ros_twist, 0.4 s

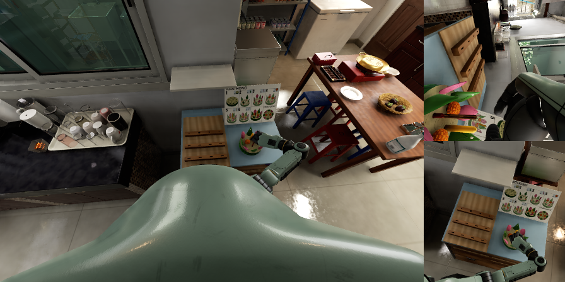R 558 -350 170, 78 2 -63, 12 98 18, 9, tips 22 36 129, 24 77 130, 8 52 89, -14 48 80. Camera 97 -5 952, 50 -4 -86, -8 -100 0

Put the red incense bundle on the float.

twist: {linear: {x: -0.141, y: -0.122, z: 0.065}, angular: {x: 0.01, y: -0.01, z: 0.00}}
gripper: {position: 0.027}
thumb: {thumb_x: 0.000, thumb_y: -0.024, thumb_z: 0.000}
index: {index_x: -0.002, index_y: 0.026, index_z: 0.000}
middle: {middle_x: 0.000, middle_y: 0.000, middle_z: 0.000}
ring: {ring_x: 0.000, ring_y: 0.000, ring_z: 0.000}
